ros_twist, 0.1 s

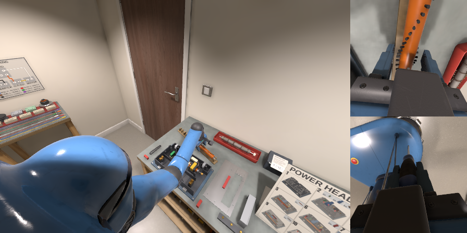R 139 -220 617, 0 0 -100, -9 -100 0, 30. L 692 307 857, 31 -8 -95, 92 -23 32, 54. Base. Head 40 36. Camera 97 56 1576, 62 52 -59, 64 -77 0

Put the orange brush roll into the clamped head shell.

right_twist: {linear: {x: 0.000, y: 0.000, z: 0.000}, angular: {x: 0.00, y: 0.00, z: 0.00}}
right_gripper: {position: 0.000}
left_twist: {linear: {x: 0.000, y: 0.000, z: 0.000}, angular: {x: 0.00, y: 0.00, z: 0.00}}
left_gripper: {position: 0.014}
cmd_vel: {linear: {x: 0.000, y: 0.000}, angular: {z: 0.00}}
head: {pan: 0.00, tilt: 0.00}
